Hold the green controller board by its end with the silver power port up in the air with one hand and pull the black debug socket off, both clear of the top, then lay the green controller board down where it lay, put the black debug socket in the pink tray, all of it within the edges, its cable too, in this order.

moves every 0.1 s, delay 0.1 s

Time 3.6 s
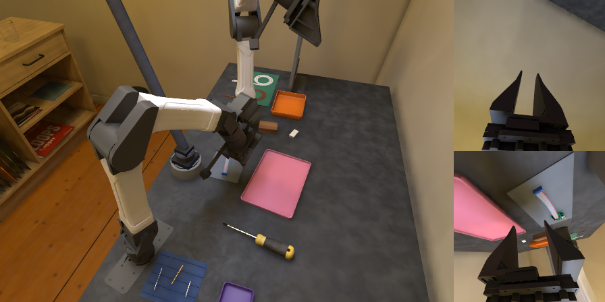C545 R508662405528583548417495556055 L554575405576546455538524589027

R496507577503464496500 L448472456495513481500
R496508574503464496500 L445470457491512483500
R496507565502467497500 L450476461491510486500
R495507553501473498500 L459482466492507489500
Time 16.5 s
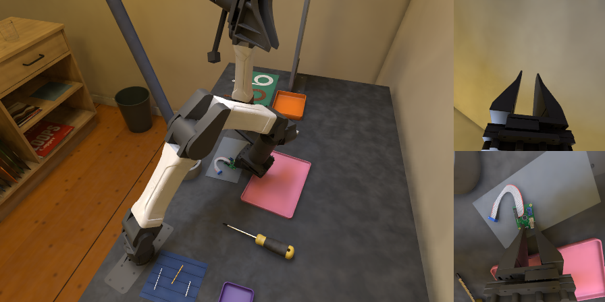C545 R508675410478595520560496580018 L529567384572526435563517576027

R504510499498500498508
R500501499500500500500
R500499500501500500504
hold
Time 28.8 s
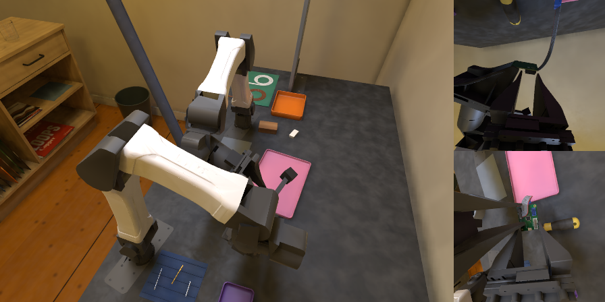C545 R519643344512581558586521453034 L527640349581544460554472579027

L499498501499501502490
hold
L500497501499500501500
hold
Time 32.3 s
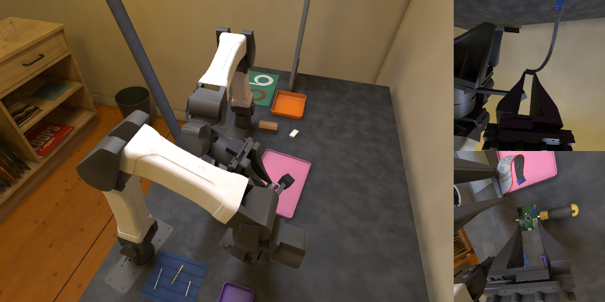C545 R517649339506589544586518451034 L530631348586533460548477585016

hold
hold
hold
L506491504497500501500
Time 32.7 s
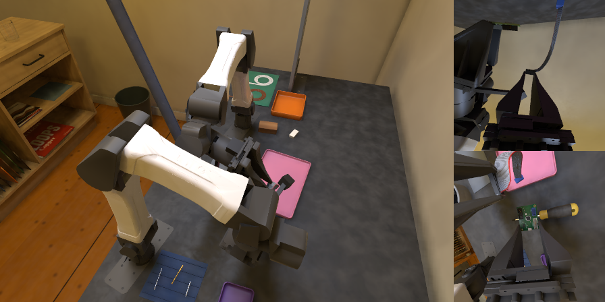C545 R517649339506590544585518451034 L530631348586533460548477585016

L511498511499501502500
L518501522500501503500
R499507500499500502500 L526505535501501504500
R499510504499496501500 L531505543501502505500
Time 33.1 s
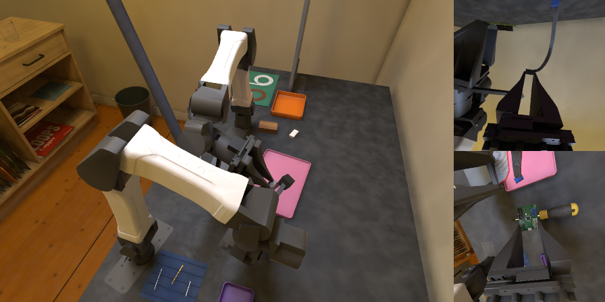C545 R517649339506590544585518451034 L532632351586533461548477585016

R499513510498491499500 L533504547500502506500
R497516521498484497500 L531502549499503506500
R494519533498478496500 L528502548499503506500
R492520541498473496500 L528503548499503506500
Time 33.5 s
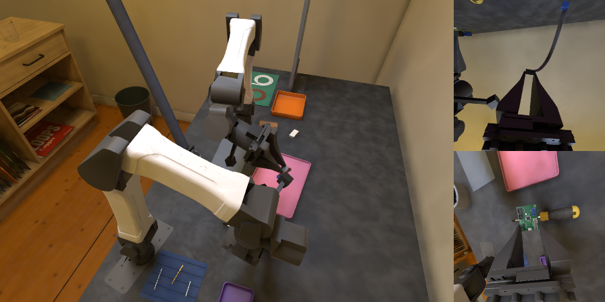C545 R517650341505590544588516456034 L541634365585537463548476584016

R493518547498470495500 L529506547500503506500
R498514549497468493500 L530507547500504506500
R502510550497468490500 L531508547500504506500
R502508550497468489500 L530508547501504505500
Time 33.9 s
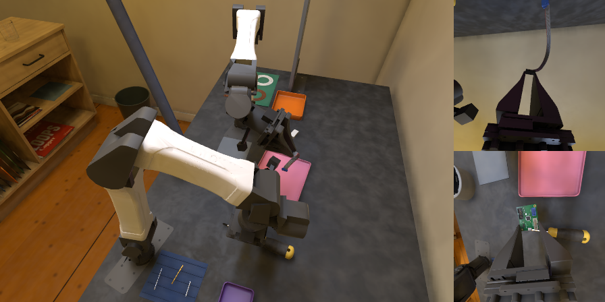C545 R515654354497590543597513479034 L550635379583542463548478585016

R502507550497468489500 L529508546501505505500
R502507550497467488500 L528509547501505505500
R501509550497467490500 L528509547502506505500
R499513551497467491500 L529508548502506504500
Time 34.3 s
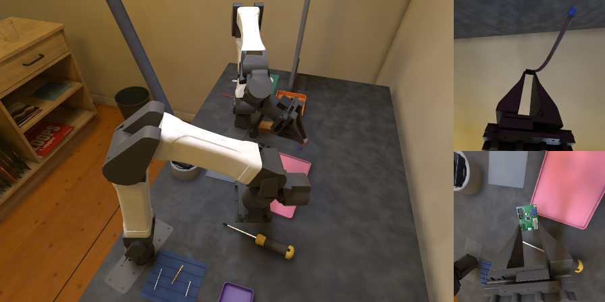C545 R513655368492591541600506506034 L559637394582545464548480585016

R499514551497467491500 L530508547502507504500
R499515551497467491500 L531509546503507504500
R498515550497467492500 L531509546503508504500
R493514547497466494500 L529511543503509504500
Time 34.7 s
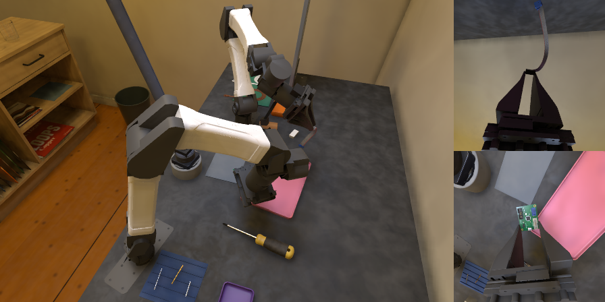C545 R511658382486592536594501534034 L568639409581549466548481586016

R487514543496466497500 L525511539503509504500
R484514542496466497500 L519510530503510503500
R482515541495467498500 L513508520
R484518540495468497500 L507506509
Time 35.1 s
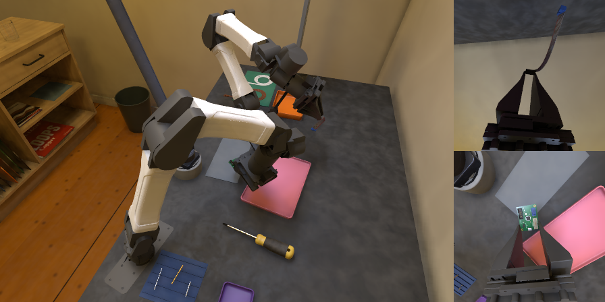C545 R509661396480593530581498559034 L576641422579552468548481586016

R489523537496470497500
R495535530498474495500
R499545521500479494500
R499547511500485496500
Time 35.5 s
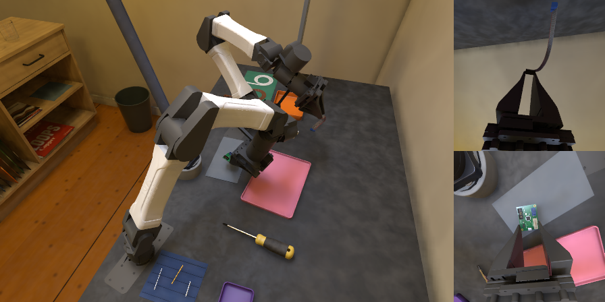C545 R505666407476594523564497577034 L577642423576554464553480582016

R500543504500490498500
R499537498498494499500
R497531494496496500500
R497524494
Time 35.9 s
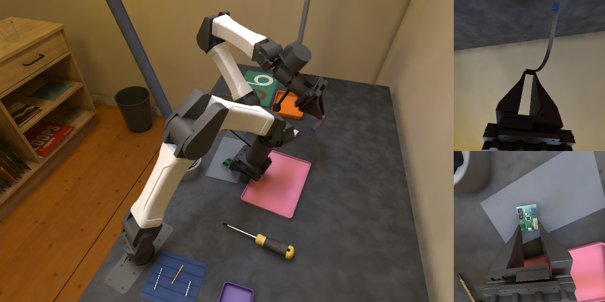C545 R505675409476595521557496582034 L577642423575554463554480582016

hold
hold
R499510498498499499521
R501501501501500499500
R502498502
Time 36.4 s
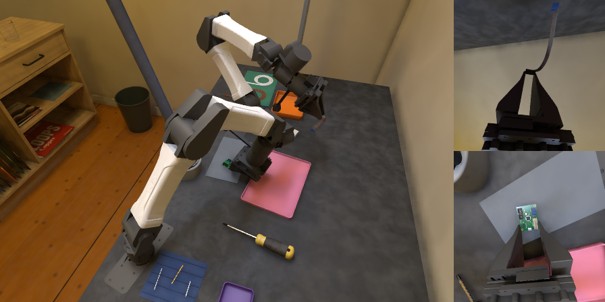C545 R505676409476595521557496582034 L577642423575554463554480582016

R498498496
R498491496497500499500
R498483497496501497500
R499475496494501494500
R498469494491502491500
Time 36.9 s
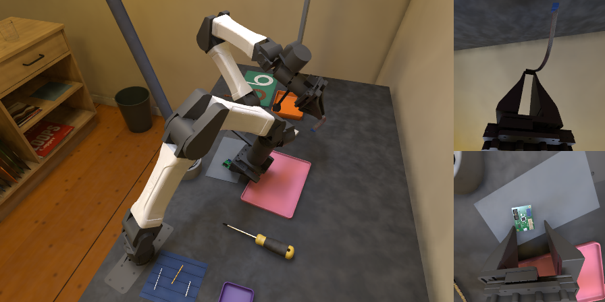C545 R506675410477594524557493582055 L577642423575554463554480582016

R496469491487502486500
R495474489484503482500
R500482494483505477500
R505490498482506474500
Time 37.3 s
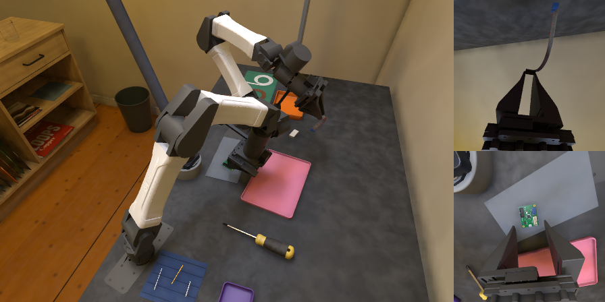C545 R505669409486598516557495582055 L577642423575554463554480582016

R506498498481507472500
R507501497479507471500
R506502493478507471500
R505501491476507472500
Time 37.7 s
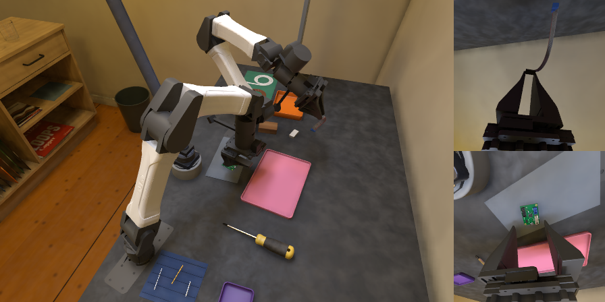C545 R504668409505600500557497582055 L577642423575554463554480582016

R508500492477508471500
R510500494477508470500
R511501494478508470500
R511503495479507471500
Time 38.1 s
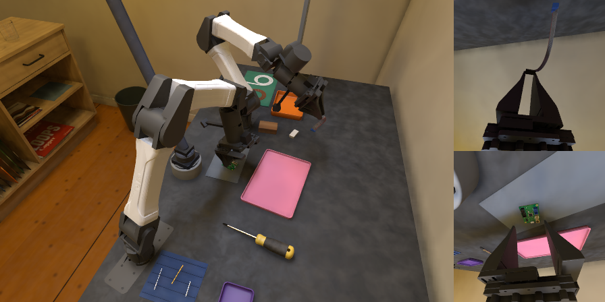C545 R503669409527595483559498581055 L577642423575554463554480582016

R511505496482506474500
R510506496485505479500
R510503495489504484500
R509500496
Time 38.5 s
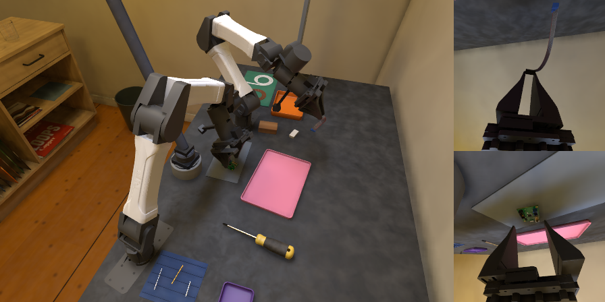C545 R504671409543584468561498579055 L577642423575554463554480582016

hold
hold
R505502506501500495503
R504506511504499495500
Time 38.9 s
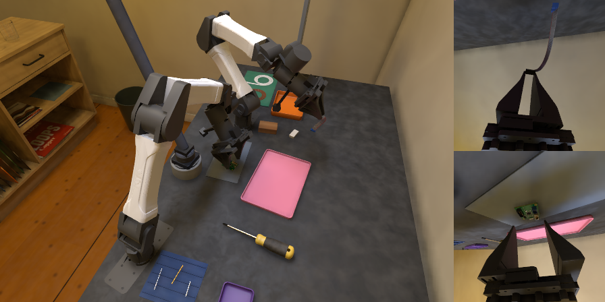C545 R505670408548580465563497578055 L577642423575554463554480582016

R502512511504498496500
R499519509502497497500
R497522504499496498500
R497521501497496499500
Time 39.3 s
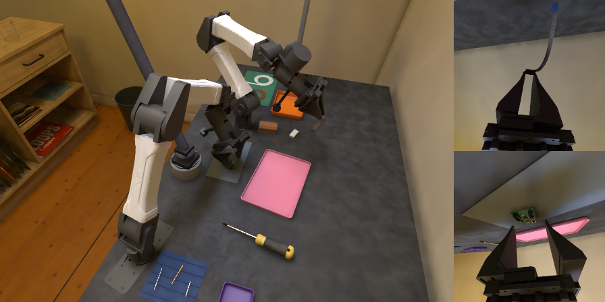C545 R506672410550580468562493578058 L577642423575554463554480582016

R497520500497496501500
R496520498496496502500
R495520496496497504500
R493522495
